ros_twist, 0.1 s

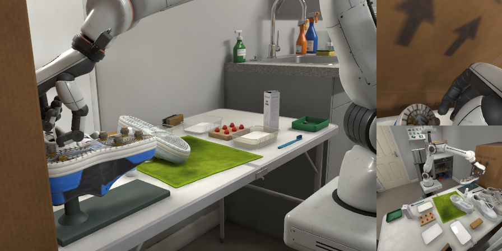R 500 528 863, 1 3 -100, 63 78 2, 9, tips 24 45 155, 25 88 157, 9 62 105, -14 58 91, -31 56 83. Base. Camera -164 844 1072, 66 -71 -24, -73 -68 -3

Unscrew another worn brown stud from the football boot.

twist: {linear: {x: -0.006, y: -0.006, z: -0.008}, angular: {x: 0.00, y: -0.03, z: -0.89}}
gripper: {position: 0.009}
thumb: {thumb_x: 0.000, thumb_y: 0.000, thumb_z: 0.000}
index: {index_x: 0.000, index_y: 0.000, index_z: 0.000}
middle: {middle_x: 0.000, middle_y: 0.000, middle_z: 0.000}
ring: {ring_x: 0.000, ring_y: -0.005, ring_z: 0.014}
little: {little_x: 0.000, little_y: 0.000, little_z: 0.000}
cmd_vel: {linear: {x: 0.000, y: 0.000}, angular: {z: 0.00}}
